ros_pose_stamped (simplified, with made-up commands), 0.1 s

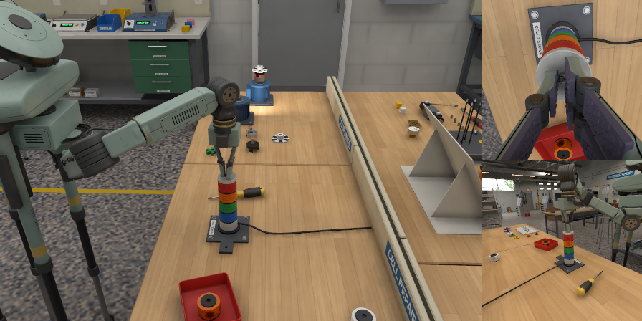R 714 -80 217, 0 0 -100, 100 -7 0, 6. Base. Camera 837 -1132 848, -7 87 -49, 100 7 -2
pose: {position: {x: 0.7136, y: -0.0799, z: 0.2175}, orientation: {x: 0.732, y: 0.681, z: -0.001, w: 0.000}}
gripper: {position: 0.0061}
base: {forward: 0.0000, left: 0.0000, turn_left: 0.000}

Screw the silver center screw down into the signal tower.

pose: {position: {x: 0.7147, y: -0.0790, z: 0.2165}, orientation: {x: 0.873, y: 0.488, z: -0.001, w: 0.000}}
gripper: {position: 0.0001}
base: {forward: 0.0002, left: -0.0001, turn_left: 0.000}
